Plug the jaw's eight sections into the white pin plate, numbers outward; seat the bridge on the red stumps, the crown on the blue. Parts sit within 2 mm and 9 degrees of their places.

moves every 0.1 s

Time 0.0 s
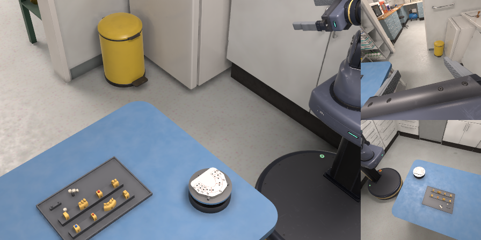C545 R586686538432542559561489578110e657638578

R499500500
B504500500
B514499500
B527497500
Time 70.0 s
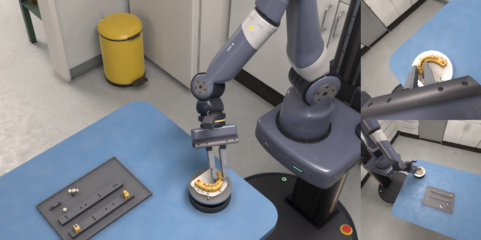C545 R524745441512573432402499482016e561631493

hold
hold
R500503500
R500507500
R500506500
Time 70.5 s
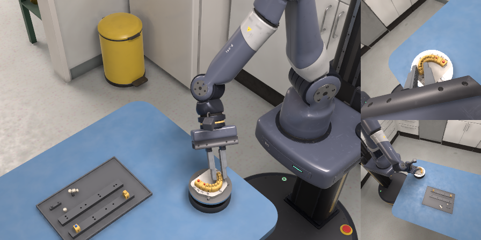C545 R524746441512573432402499482016e559631492

hold
R500501500500500500500
hold
R501501500500500500510
R501501500500500500508
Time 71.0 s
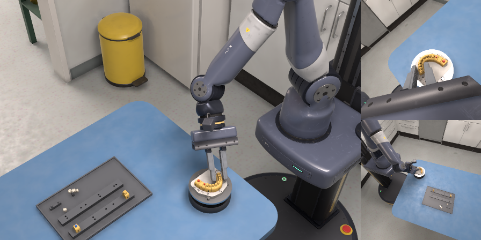C545 R524747441512572432402499482023e559632492

R500501500
hold
R500499501
R500494501
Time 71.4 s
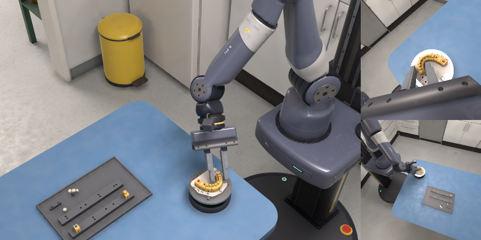C545 R524747441512572432402499482024e559632492

R501489500
R501485500
R498483499500501500500
R485486496502504502500
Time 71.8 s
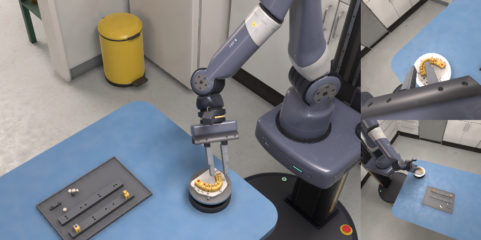C545 R523740440511573432401499483024e564630494

R471490491504507503500
R459493487504511503500
R451495484504514503500
R447497483504516502500
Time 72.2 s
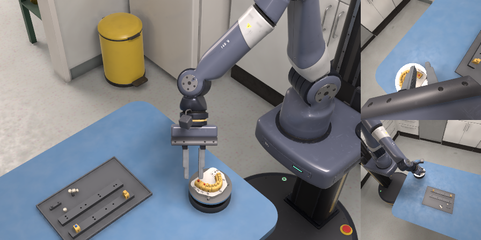C545 R504737434496577436400495500024e562630492

R446499483503518502500
R446500483502519502500
R447501483501519502500
R446502484499519502500
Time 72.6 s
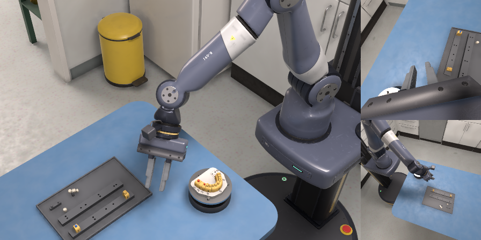C545 R480737427477578442404493528024e554635486

R447504484498519502500
R448505484497519502500
R448506484496519502500
R449507484495519502500
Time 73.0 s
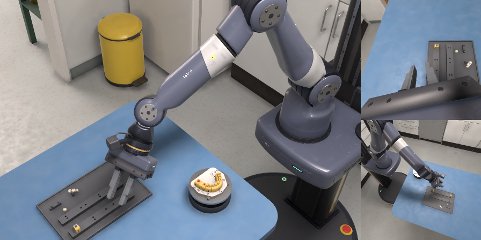C545 R457740420460575447416493554024e543642479

R450510484494518502500
R455512486493516502500
R460514488494514502500
R470515491495511501500
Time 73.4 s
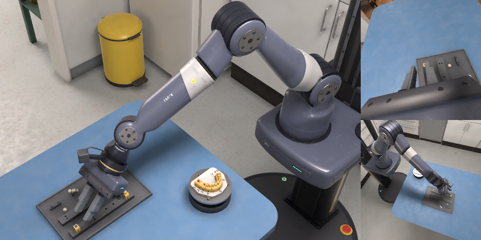C545 R438745413447569451430497571024e533653472

R480515494497508501500
R490510498
R498503500499501500500
hold
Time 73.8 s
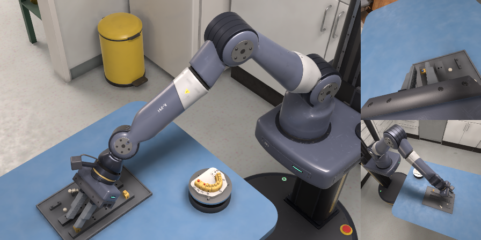C545 R435749412445568452434499575024e529659470

hold
hold
hold
R501498501
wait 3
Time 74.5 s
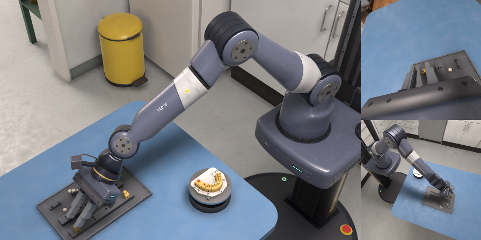C545 R435749412445568452434499575024e529658470

R501508501
R501515500
R501516500
R501511501
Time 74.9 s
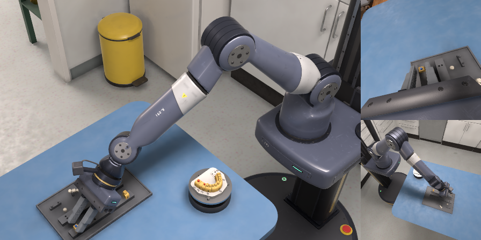C545 R435755412445568452434499575024e527661469

R501505501
hold
hold
R501499501500500500495
hold
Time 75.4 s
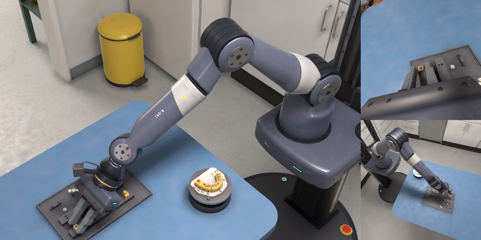C545 R435755412445568452434499575023e527662469

R500499501500500500495
hold
R501499501500500500495
hold
R501499501500500501495
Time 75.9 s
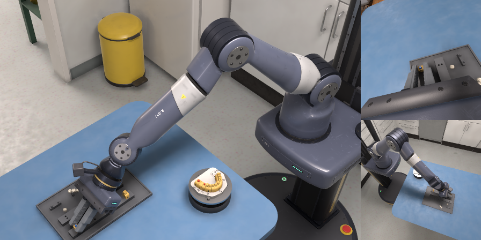C545 R435755412445568452434499575015e527662469

R501499500500500501504
R501499500500500500500
hold
hold
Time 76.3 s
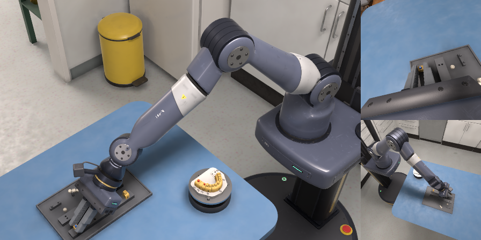C545 R435755412444568452434499575015e527662469

R500494501
R500489501
R501483501
R502480501
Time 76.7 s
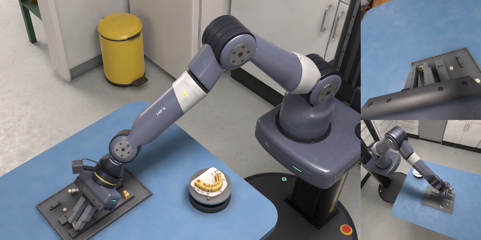C545 R435751412444568452434499575015e528660470

R511477504502496500500
R520476508504491501500
R530477512505487500500
R536482514507484499500
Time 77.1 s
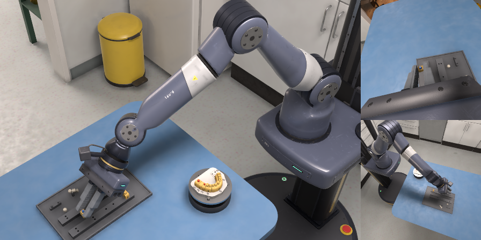C545 R443742415450570450426494566015e535651474

R538485515507483499500
R539489516507482499500
R539491516506482499500
R539492516505482498500
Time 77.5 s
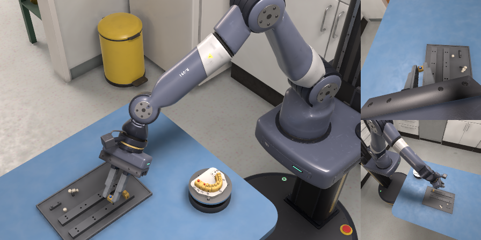C545 R459737421464576446411489544015e543642480

R540493516504481498500
R540495516504481499500
R540496515503481499500
R539497516502481498500
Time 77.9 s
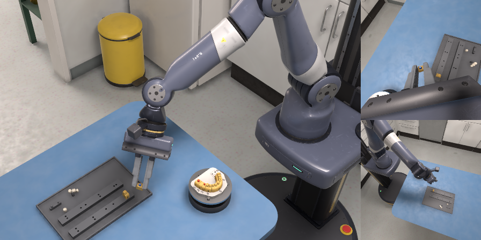C545 R476734428481580443402489517015e551636486

R540498516501481498500
R541498516500481498500
R541499516498481497500
R541500516497481497500
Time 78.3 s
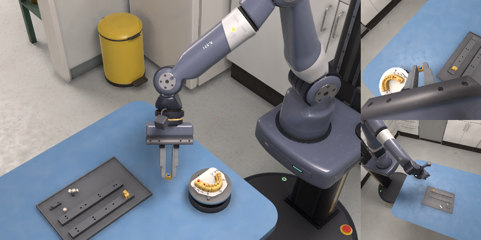C545 R494734435500580440401492489015e556633490

R541501516497482497500
R542501517496482496500
R541503516494483495500
R538505515493484494500
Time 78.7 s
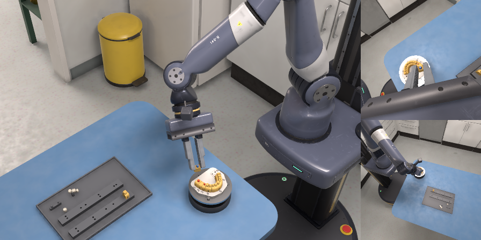C545 R512735441520576438407495465015e559631493

R533506513494487494500
R525507510495491494500
R514505506497495496500
hold
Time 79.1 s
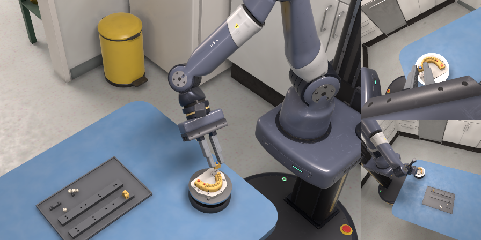C545 R522737445534569436412498452015e556632494

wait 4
R500500500
hold
R500500500
hold
hold
R500508501
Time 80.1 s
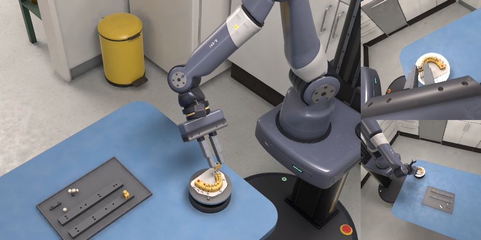C545 R523738445534569436413499452015e556633494

R500515501
R500514500
R500509500
R501505500
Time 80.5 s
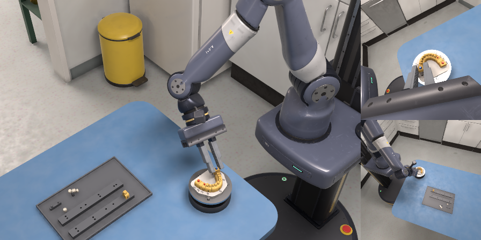C545 R522743445535569436413499452015e551635493

R501503500
R501503500
R500503500
hold
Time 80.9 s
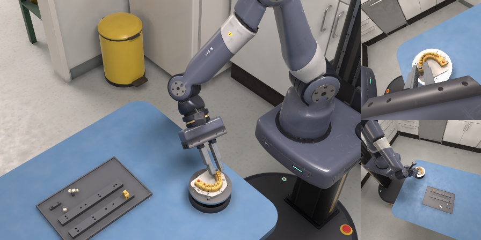C545 R523745445535569436413499451015e550635493

hold
R500500500500500500500
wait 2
R500503500
R500507500
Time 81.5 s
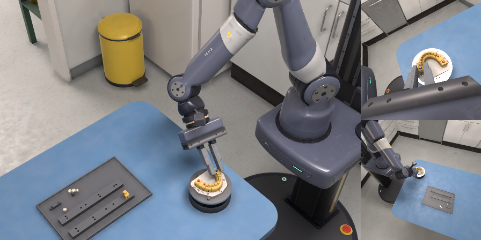C545 R523745445535569436413499451015e550636493

hold
hold
R500502500500500500510
R500502500500500500509
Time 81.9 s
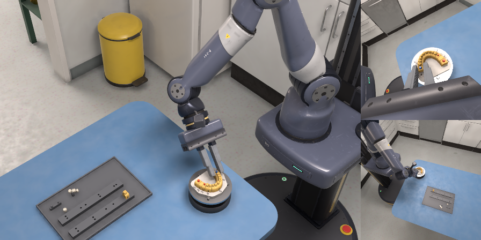C545 R523747445535568436413499451018e548636492

hold
R501499500
R501498500
R501494501
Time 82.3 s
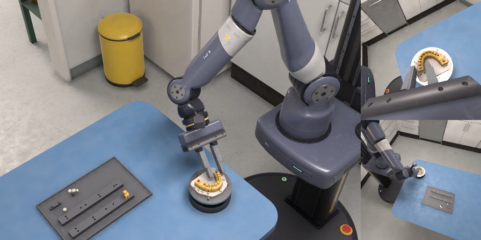C545 R523747445535568436413499451024e548636492

R500489501
R500485500
R499483500501501501500
R490486499503506503500
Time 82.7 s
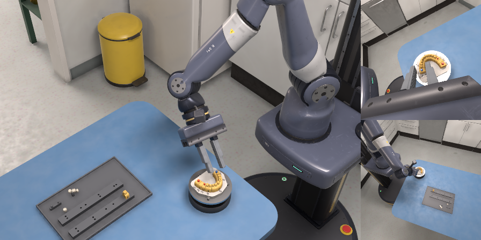C545 R522741445534569436412499452024e554634493

R481490497506511504500
R476493497507514504500
R475495497506516504500
R474498497505517503500
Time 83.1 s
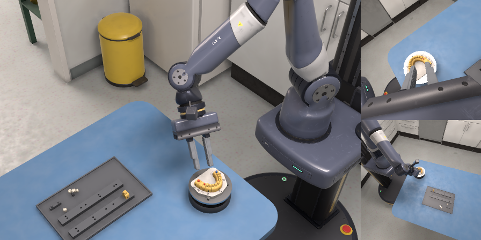C545 R513738444517576438405497470024e559631494

R475499496505517502500
R474499496505517502500
R474500497504517502500
R475500497503517501500
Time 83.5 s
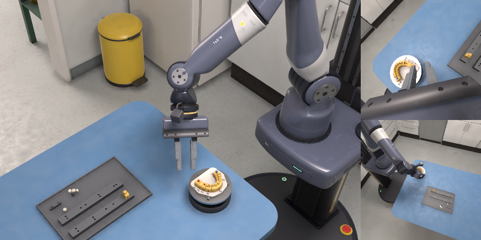C545 R501737442499581441400496495024e560631493

R475501497502518501500
R474502497501518501500
R474502497501518501500
R474502497501518501500
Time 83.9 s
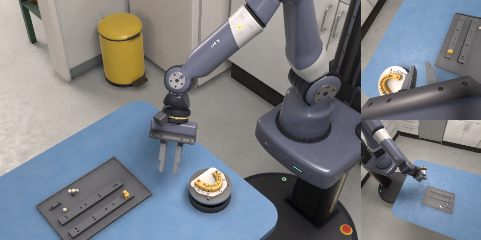C545 R490738441483582445403495522024e559632491

R475503496500517501500
R475504497499517501500
R474505497498518501500
R474506497497518501500
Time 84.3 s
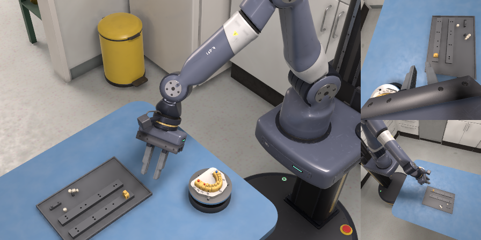C545 R478740439469581451412494547024e555634488

R474508497497517500500
R474510497497517500500
R475513497497517500500
R481515497498514500500
